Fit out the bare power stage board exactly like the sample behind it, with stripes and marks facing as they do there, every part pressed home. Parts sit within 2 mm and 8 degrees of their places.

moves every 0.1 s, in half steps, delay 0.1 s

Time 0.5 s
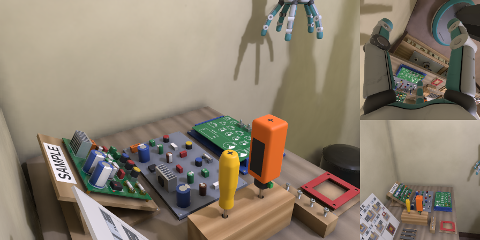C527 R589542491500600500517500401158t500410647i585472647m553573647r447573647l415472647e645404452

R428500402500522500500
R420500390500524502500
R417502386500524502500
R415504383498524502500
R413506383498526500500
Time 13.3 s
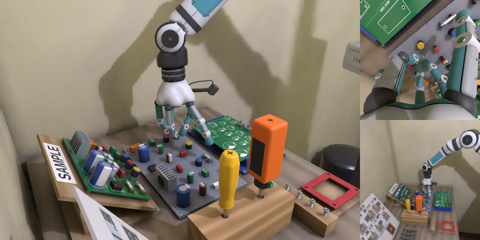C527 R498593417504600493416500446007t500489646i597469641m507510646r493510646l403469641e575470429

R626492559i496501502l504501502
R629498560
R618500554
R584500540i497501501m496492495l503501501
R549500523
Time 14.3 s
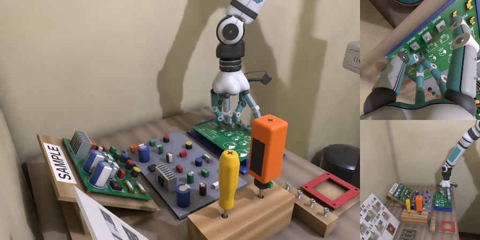C527 R534594434505600492416500446007t500489646i589471645m507510646r493510646l411471645e592449438

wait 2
R502500502498500500500t500509495r504492496
R502502502496500501500
R502500502496500501500
R502500502
R502502502
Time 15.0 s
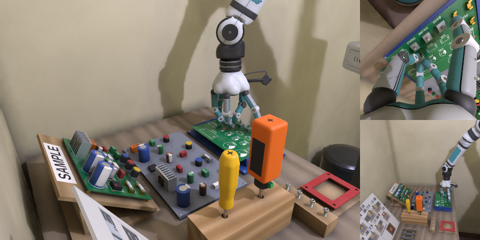C527 R534594434504599490416498446007t500489646i589471645m507509646r493510646l411471645e592450438

R502504500
R502506500
R502508500
R502508502
hold
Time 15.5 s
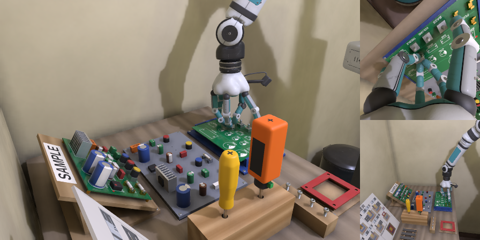C527 R534595434504599490416498446007t500489646i589471645m507509646r493510646l411471645e591450438

hold
hold
R502506500t500515491i501500500m493489492r506488492l499500500
R502508500t500519487m490486489r509485489
R502510500t500520487
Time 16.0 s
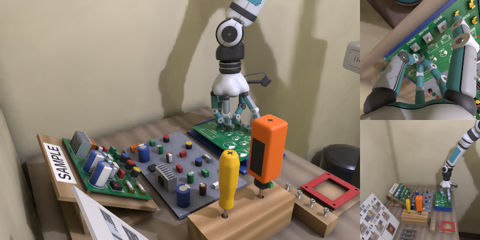C527 R534595434504599490416498446007t500489646i590471645m507509646r493509646l410471645e591451439

R502512502i499500500l501500500
R502512502t500519487
hold
hold
R502504500t500510494m495492495r504492495
R502500500t500500501m500499500r500499500
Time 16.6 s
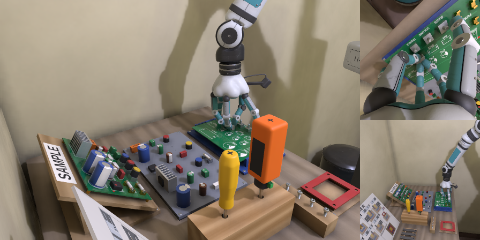C527 R534596434504599490416498446006t500489646i589471645m507509645r494509645l411471645e590451439

R502500502t500499500m500501500r500501500
R502498500m500501500
R502488498500504500500t500500499m500501499r500501499
R501476494500512500500t500500499m501501499r499501499
R497474481500526500500t500499499
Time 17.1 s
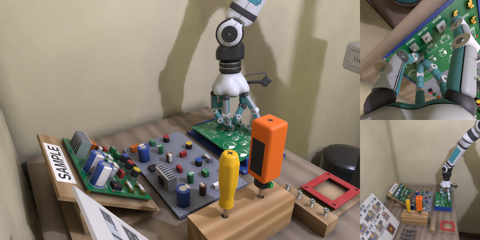C527 R534594433504599490415498448010t500487646i589471645m508511646r493511646l411471645e591450438

R493478468502542500500t500498500i509497496m501501500r499501500l491497496
R490488455502560500500t500498501i513496492m501501501r499501501l487496492
R488496445502572500500t500498501i513496492m501501501r498501501l487496492
R487498437504574501500i513496491m501501501l487496491
R486498432504574501500i510497493r499501501l490497493
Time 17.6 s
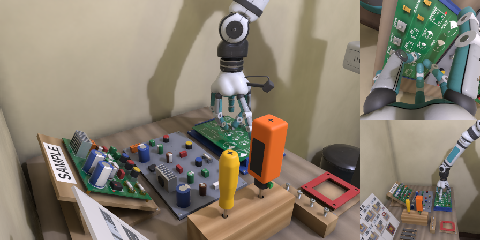C527 R531591422499600492400499497014t500484647i602467638m509512646r491512646l398467638e594448433

R482498428502574498500i508497493l492497493
R481498425502572498500
R481500423502566498500i503499497l497499497
R482498422502560498500
R481498423502550498500
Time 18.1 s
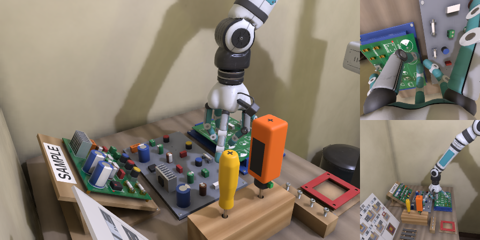C527 R526591401497600497419499559016t500484647i612463630m509512646r490513647l388463630e592451422

R481498423500542498500
R482500428501534496500
R484498432501526496500
R486500443500516498500
R490504455500508500500
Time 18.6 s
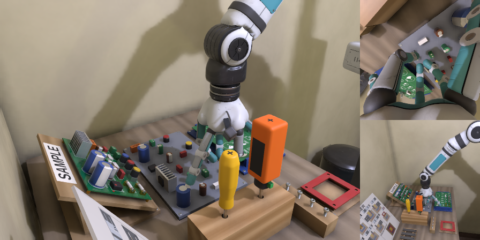C527 R520591381499600500443500582016t500484647i612463629m509512646r490513647l388463629e589457411

R493510470500504500500
R497516483
R499518494498502500500
R500510500
R502502502
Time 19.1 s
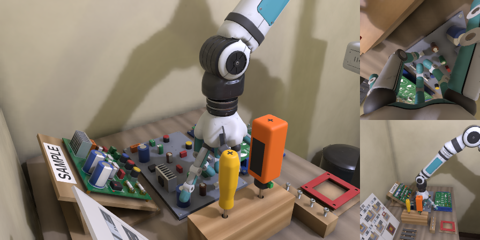C527 R519595374500600500446500584016t500484647i612463629m509512646r490513647l388463629e586462407

R502500502
hold
hold
R502506502
R502514502
R502520502
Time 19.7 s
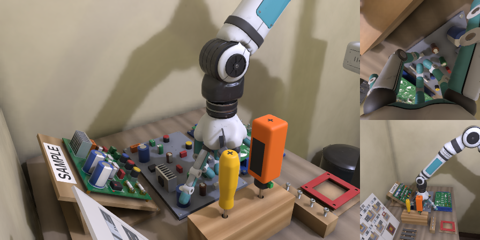C527 R519597374500600500446500584016t500484647i612463629m509512646r490513647l388463629e586463407

R502518502
R502514502
R502508502t500502500m499500501r501498500
Rt500505500m497497501r503496500
Rt500505500m497496500r503496500
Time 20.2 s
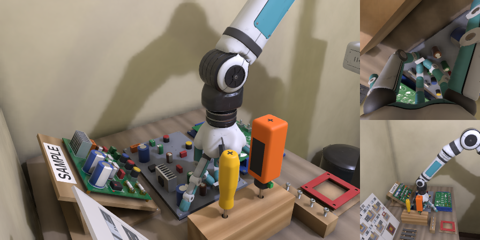C527 R519601374500600500446500584015t500485647i612463629m509513647r491512647l388463629e584466406

Rt500505500m497495500r504495500
Rt500502498m498497498r502498498
Rt500506496i498501502m496495496r504495496l502501502
Rt500510494i494502505m494492494r505492494l506502505
Rt500512493m494492494r506492494
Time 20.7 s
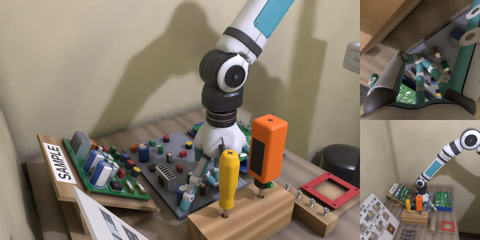C527 R519601374500600500446500584008t500488647i611464630m507510647r493510647l389464630e584466406

Ri494502505l506502505
R502496502i494502505l506502505
R502492502i494502505r505492495l506502505
R502488502i494502504l506502504
R502484502i494502504l506502504
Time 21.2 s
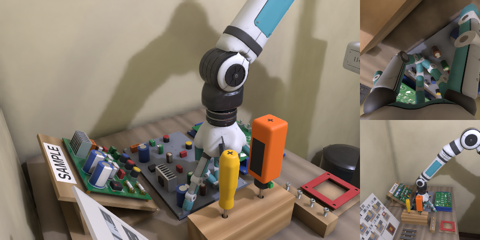C527 R519600374500600500446500584007t500488646i602467638m507510646r493510646l398467638e584465406

R502472502i493502504l506502504
R502460502i493502504l507502504
R503454507500504500500i493502504m495492495
R507458516500512500500
R519472544500536500500i496502502l504501502
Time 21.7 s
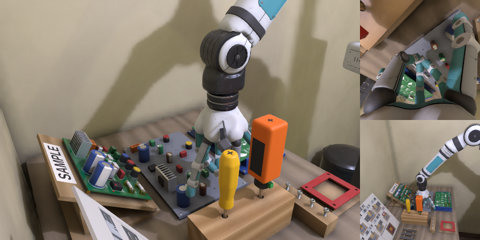C527 R519591375500600500448500585007t500488646i593470644m507510646r493510646l407470643e587461407

R531488577500564500500
R542496607500590500500
R551498625500608500500
R556500632500614498500
R554500630500612498500
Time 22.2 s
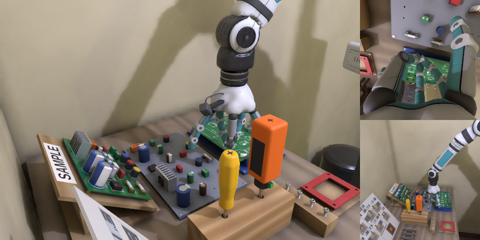C527 R529589401500600500522500597007t500488646i590471645m507510646r493510646l410470645e593451419

R548502616502600500500
R542506597502584500500
R526516561502554500500
R513522531500526498500
R504518511
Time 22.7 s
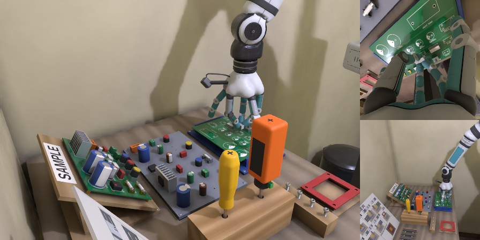C527 R539592425500600500583500556007t500488646i589471645m507510646r493510646l410470645e598445431

R502510502502502500500
hold
hold
R502498502
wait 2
R502500502498498502500r504491495l501501500
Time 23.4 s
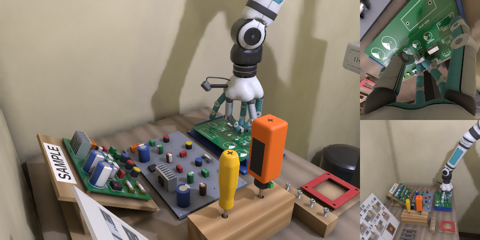C527 R540594426500600500584500554007t500488646i589471645m507510646r493510646l410470645e596446432

R502502502496498501500
hold
hold
R502502500
R502504500
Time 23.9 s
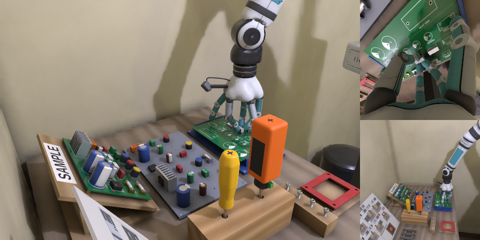C527 R540594426500600499584501555007t500488646i589471645m507510646r493509647l411471645e596447432

R502506500
R502508502
R502506502
hold
R502504500
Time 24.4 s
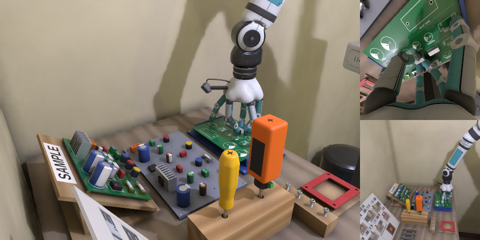C527 R540595426499600499584501555007t500489646i589471645m507510646r493509646l411471645e595447432

R502504500
Rt500513493i500499500m495490494r506489493l499500500
R502506502t500519488i501499499m491485490r509484489
R502508502t500520487m490484489r510483488
R502510500t500520486i500501500
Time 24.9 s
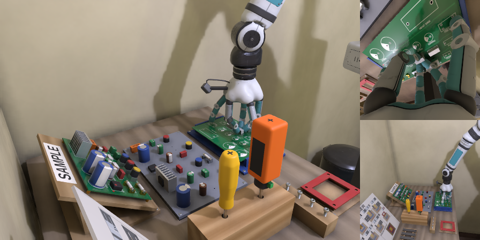C527 R539596426500600499584501555007t500489646i590471645m506510646r493509646l410471645e595447432

R502512500i499500500m491485489l501500500
hold
Rm489485488r511485488
hold
hold
R502504502t500510494m495492495r506492495
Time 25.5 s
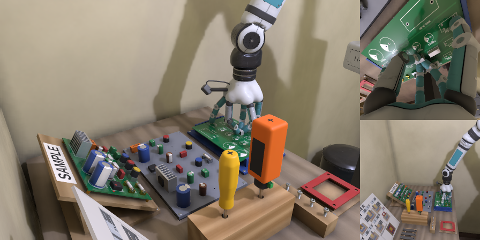C527 R540596426500600499584501555006t500489646i589471645m506509646r494509646l411471645e594448432

R502500502t500499500m500499500r500499500
R502498502m501500500r500501500
R502496502m500501500r500501500
R502486500t500500499m500501499r500501499
R500476500500496500500t500500499i502500499m501501499r499501499l498500499
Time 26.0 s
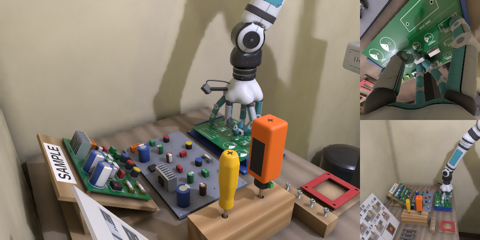C527 R540596426500600499584501555010t500487647i589471645m507511647r492511647l411471645e594448432

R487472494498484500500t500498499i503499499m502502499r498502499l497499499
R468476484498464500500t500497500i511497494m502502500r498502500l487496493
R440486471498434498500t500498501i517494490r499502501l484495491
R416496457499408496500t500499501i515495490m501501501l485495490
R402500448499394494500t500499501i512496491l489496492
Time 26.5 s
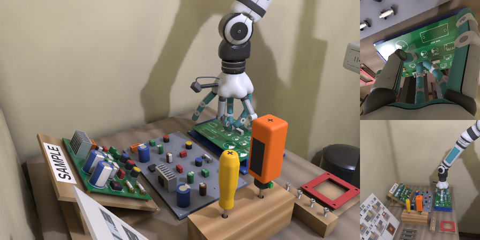C527 R530591421502600498557501582015t500485646i602467638m509513646r491513646l397467637e594448431

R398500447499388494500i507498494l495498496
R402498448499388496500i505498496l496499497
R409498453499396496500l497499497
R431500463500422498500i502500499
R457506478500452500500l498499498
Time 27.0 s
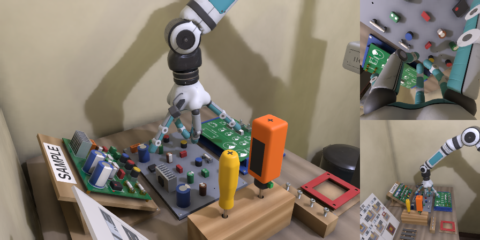C527 R503591407508600503462500592016t500484647i612463629m509513647r491513647l389464631e579465423

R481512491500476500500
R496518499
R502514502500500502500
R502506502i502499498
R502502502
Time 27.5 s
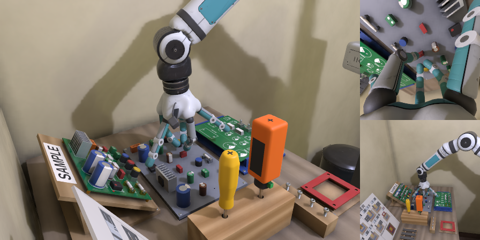C527 R499595404508600505447500585016t500484647i611464631m509513647r491513647l387463629e575472420

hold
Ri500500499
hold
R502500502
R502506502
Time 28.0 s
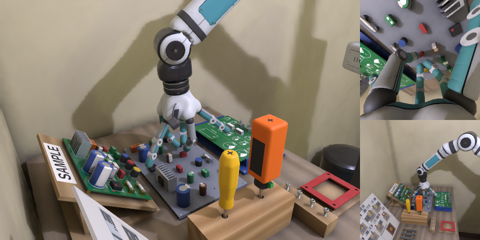C527 R499595404507600505448500585016t500484647i612464630m509513647r491513647l387463629e575472420

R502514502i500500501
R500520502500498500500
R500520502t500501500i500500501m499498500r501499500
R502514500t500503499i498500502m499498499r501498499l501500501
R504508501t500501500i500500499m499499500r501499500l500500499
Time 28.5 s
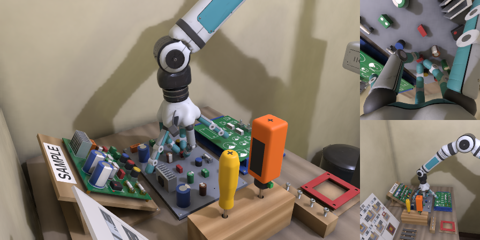C527 R499600405507600505447500585015t500484647i613464630m509513647r491513647l387463629e573475420

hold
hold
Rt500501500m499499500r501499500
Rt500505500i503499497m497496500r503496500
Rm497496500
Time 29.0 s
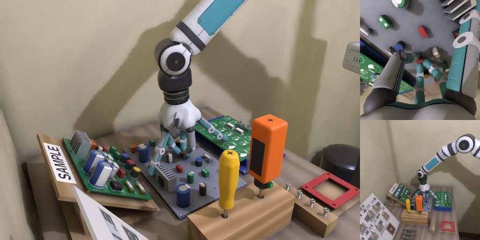C527 R499600404507600505447500585013t500486647i609465633m508512647r492512647l391465633e573475419

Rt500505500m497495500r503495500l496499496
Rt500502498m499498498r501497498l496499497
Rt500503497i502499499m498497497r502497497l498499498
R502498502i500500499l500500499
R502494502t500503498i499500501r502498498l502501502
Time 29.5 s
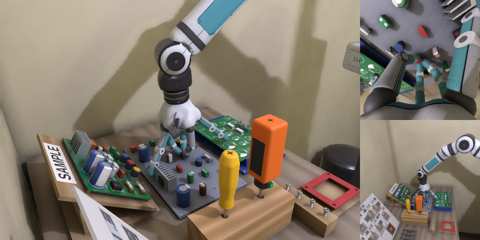C527 R499600404507600505447500585008t500488647i610464632m507510647r493510647l389464631e573475419

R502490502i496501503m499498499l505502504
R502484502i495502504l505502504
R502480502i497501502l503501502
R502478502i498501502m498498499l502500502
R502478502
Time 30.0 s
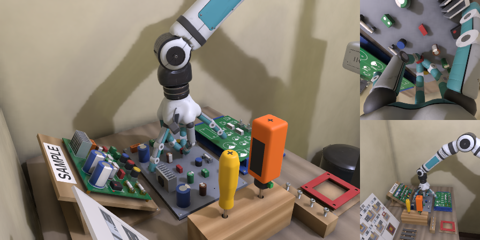C527 R499597405507600505447500585008t500488646i605466636m507510647r493510647l395466635e574473420

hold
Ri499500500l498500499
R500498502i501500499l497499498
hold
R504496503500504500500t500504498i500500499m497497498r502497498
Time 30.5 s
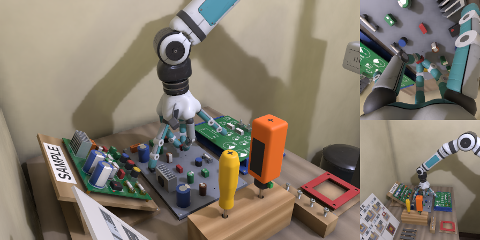C527 R499595405507600505447500585008t500488646i604466636m507510647r493510647l394466635e575472420

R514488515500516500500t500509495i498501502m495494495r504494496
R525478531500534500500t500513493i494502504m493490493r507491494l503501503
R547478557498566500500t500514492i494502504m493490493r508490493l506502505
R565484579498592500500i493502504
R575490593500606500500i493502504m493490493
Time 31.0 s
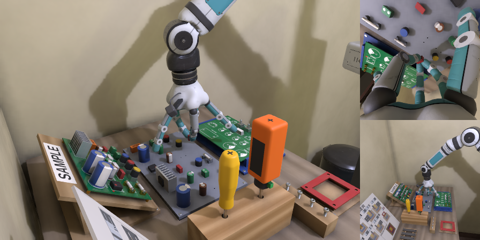C527 R506591413509600501482500598006t500489646i599468640m506509646r494509646l396466637e578466424

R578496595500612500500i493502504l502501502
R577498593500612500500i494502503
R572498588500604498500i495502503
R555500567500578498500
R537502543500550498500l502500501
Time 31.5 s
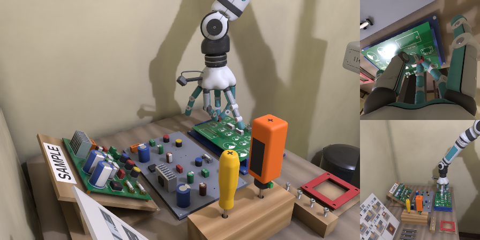C527 R526591438506600493574501568006t500489646i591471644m506509646r494509646l400468640e589452438

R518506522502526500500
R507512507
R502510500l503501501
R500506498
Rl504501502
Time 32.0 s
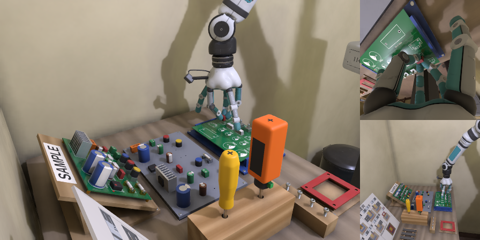C527 R529593442504600493584500554006t500489646i589471645m506509646r494509646l404468642e590451442

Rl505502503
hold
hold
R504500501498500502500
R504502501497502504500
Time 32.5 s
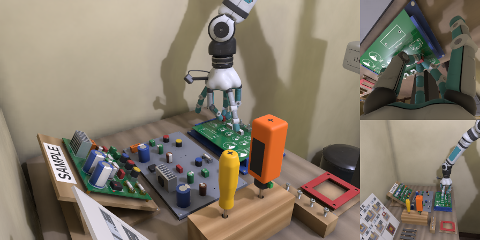C527 R529593441504600493584500554006t500489646i589471645m506509646r494509646l409470645e590451441

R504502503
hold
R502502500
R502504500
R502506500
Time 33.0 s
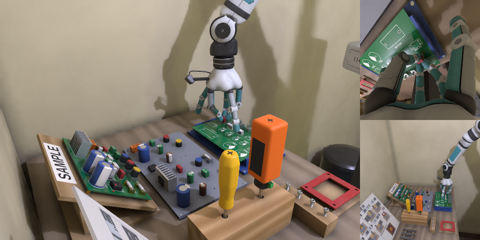C527 R530594442503600492584502554006t500490646i589471645m506509646r494509646l409470645e590451442

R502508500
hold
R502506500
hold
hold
